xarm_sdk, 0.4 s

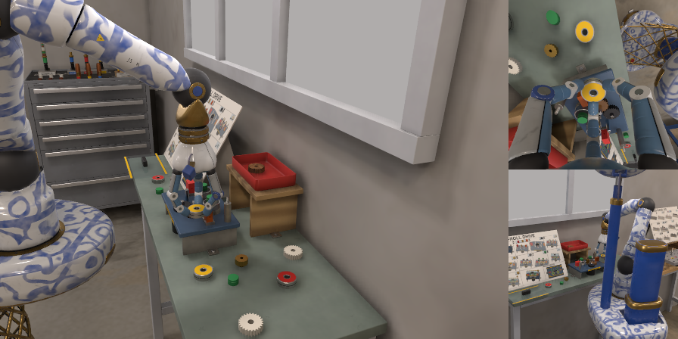R 440 4 115, 1 0 -100, -89 46 -1, 33, tips 0 -24 146, 21 12 147, -21 12 146. Base. Camera 567 -746 502, -1 93 -37, 100 2 2
arm.set_servo_cartesian([439.7, 3.7, 114.9, -179.7, 0.3, -117.3])
arm.set_gripper_position(196)
arm.move_thumb(0.0, -24.4, 146.1)
arm.move_index(20.8, 11.9, 146.6)
arm.move_middle(-21.5, 12.4, 146.0)
base.move(0.0, 0.0, 0.0)

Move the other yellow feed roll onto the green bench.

arm.set_servo_cartesian([467.9, -97.0, 66.7, -179.5, 0.2, -132.3])
arm.set_gripper_position(107)
arm.move_thumb(0.0, -14.6, 142.3)
arm.move_index(7.0, 3.4, 139.8)
arm.move_middle(-9.2, 5.8, 140.3)
base.move(-0.1, 0.0, 0.0)
